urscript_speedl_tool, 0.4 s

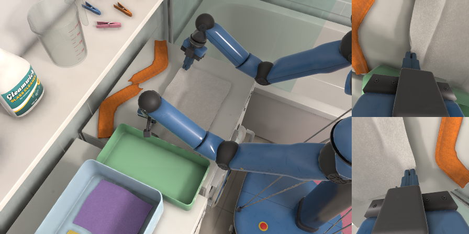R 44 1085 941, -29 94 -15, -79 -16 59, 3. L -91 1086 671, -1 95 30, 95 10 -31, 3. Base. Camera 1995, 0 85 53, 100 0 0

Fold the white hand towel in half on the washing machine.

speedl(in_tool([0.002, -0.140, -0.083, -0.47, 0.03, -0.34]), a=5) # right
rq_move(253) # right
speedl(in_tool([-0.003, 0.137, -0.076, 0.47, 0.01, 0.31]), a=5) # left
rq_move(241) # left
set_base([0.000, 0.000, 0.000])
